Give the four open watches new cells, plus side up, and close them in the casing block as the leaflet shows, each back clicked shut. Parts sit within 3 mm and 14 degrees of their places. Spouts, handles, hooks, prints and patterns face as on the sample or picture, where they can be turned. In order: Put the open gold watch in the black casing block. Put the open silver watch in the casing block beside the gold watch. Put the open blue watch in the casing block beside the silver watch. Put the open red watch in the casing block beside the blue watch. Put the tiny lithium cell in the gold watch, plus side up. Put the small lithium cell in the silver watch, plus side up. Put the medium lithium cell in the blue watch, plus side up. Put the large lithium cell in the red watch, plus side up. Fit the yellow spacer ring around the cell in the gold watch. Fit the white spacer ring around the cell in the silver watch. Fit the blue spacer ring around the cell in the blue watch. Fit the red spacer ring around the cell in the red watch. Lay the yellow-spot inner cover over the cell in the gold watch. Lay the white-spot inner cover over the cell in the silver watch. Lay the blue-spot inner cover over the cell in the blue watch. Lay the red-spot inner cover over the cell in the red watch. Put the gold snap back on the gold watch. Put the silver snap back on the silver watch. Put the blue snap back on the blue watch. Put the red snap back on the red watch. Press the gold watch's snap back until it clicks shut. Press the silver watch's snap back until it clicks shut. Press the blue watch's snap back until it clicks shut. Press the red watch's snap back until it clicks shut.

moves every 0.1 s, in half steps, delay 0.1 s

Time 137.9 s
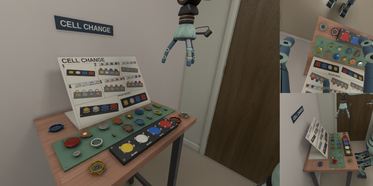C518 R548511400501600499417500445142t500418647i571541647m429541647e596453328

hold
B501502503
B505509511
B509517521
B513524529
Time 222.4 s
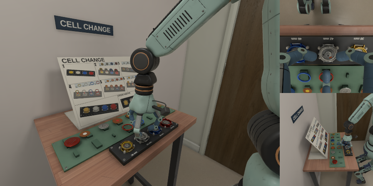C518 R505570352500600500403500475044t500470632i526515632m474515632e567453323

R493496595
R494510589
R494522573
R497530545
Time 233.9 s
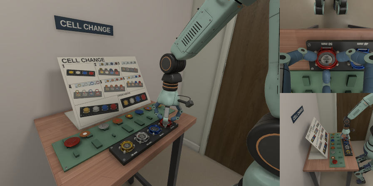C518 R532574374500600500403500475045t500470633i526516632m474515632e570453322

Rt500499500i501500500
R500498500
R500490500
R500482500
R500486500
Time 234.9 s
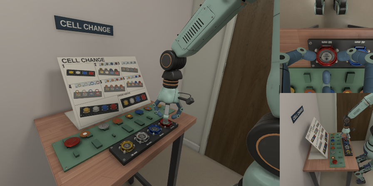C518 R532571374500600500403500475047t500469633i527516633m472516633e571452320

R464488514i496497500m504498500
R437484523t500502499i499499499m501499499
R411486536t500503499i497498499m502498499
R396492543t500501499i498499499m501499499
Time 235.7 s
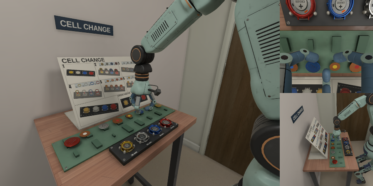C518 R501568386501600500403501475034t500474632i521512631m478513631e555459336

R455536517t500499501
R479536508
R494522503
R499508502
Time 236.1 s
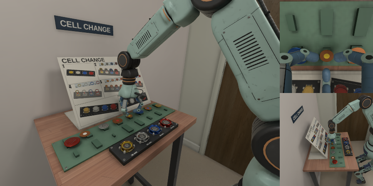C518 R490574391501600500403501475035t500474633i522513632m478513632e545465343

hold
hold
hold
R501506498
R501510498
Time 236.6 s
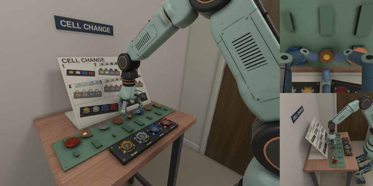C518 R489576391500600500403500475036t500474633i522513632m478513632e545466343

R500510500
R500508500
hold
R500502500
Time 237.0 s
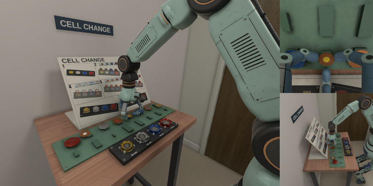C518 R489578391500600500403500475036t500474633i522513632m478513632e544466343

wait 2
Rt500506500i496498500m504498500
hold
Ri496498500
Rt500498500i501500500m504498500
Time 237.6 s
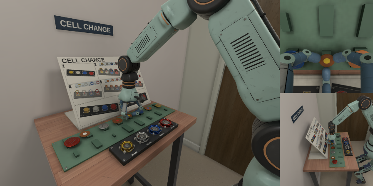C518 R489578391500600500403500475029t500479633i520512633m481511632e544466344

Rm504498501
Rt500499500i500499500m500500501
Rt500502499i496498499m501499499
hold
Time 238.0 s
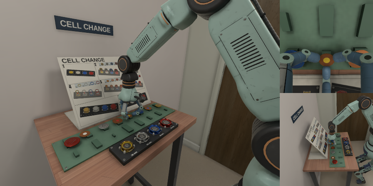C518 R489578391500600500403500475028t500477633i520511632m483510633e544466344

R500500500t500503499
R500496500m502499499
R501488498
R501472494
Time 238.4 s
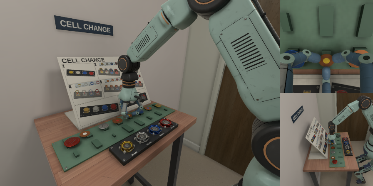C518 R489577391500600500403500475026t500478632i519511632m483510632e544466343

R501458482
R503460448
R504472410
R506484383
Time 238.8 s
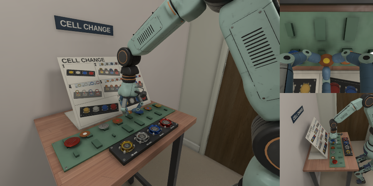C518 R490569383500600500403500475026t500478632i519511632m483510632e549462339

R508490372
R508494368
R506496371
R507504386
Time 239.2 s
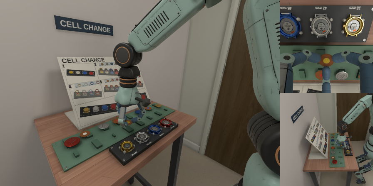C518 R492567355500600501403500475026t500478632i519511632m483510632e557456328

R505512405
R503524437
R500530465
R499520486
